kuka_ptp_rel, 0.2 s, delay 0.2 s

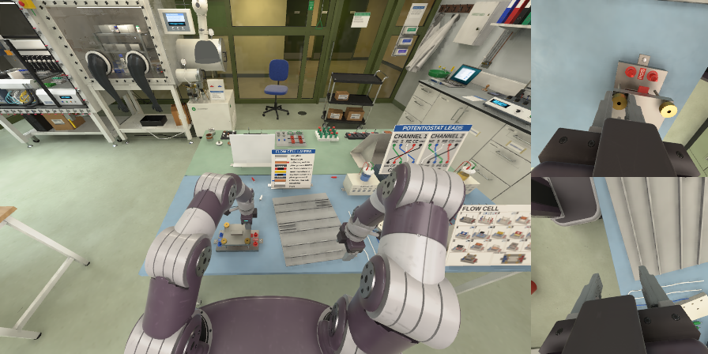R joints 25 12 38 111 0 19 -115, 335 -316 174, 1 0 -100, 100 0 1, 64. L joints -14 45 30 73 0 32 -75, 498 77 95, 1 0 -100, -100 0 -1, 25. Torso joints 838. Base. Camera 25 -2 868, 72 -1 -69, -1 -100 0

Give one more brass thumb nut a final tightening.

L: PTP_REL {A1 0.08, A2 -0.06, A3 0.03, A4 0.01, A5 0.65, A6 -0.10, A7 23.68}
L: GRIP(39.6)
